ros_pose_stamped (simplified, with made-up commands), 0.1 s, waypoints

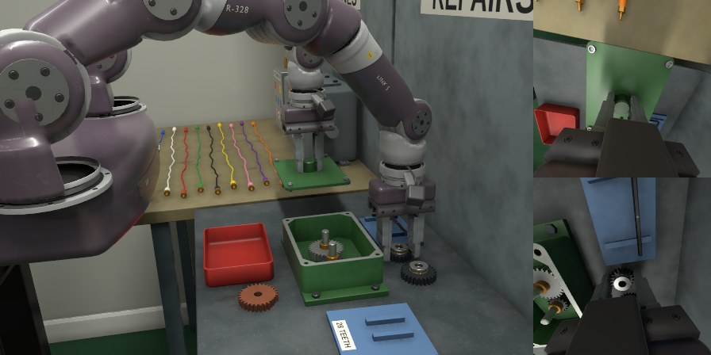R 528 9 15, -1 -1 -100, 100 3 -1, 41. L 425 239 100, 0 0 -100, 100 2 0, 27. Base. Camera 239 -709 428, 10 93 -34, 99 -12 -6
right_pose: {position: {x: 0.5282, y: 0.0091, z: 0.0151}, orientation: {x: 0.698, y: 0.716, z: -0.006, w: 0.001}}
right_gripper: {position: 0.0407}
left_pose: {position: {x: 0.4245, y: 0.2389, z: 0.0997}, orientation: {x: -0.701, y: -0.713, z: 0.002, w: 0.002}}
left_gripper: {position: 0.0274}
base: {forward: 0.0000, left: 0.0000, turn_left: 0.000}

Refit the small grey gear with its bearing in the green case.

right_pose: {position: {x: 0.5280, y: 0.0094, z: 0.0221}, orientation: {x: 0.698, y: 0.716, z: -0.003, w: -0.001}}
right_gripper: {position: 0.0307}
left_pose: {position: {x: 0.4248, y: 0.2389, z: 0.1013}, orientation: {x: -0.700, y: -0.715, z: 0.002, w: 0.001}}
left_gripper: {position: 0.0175}
base: {forward: -0.0002, left: 0.0000, turn_left: 0.000}
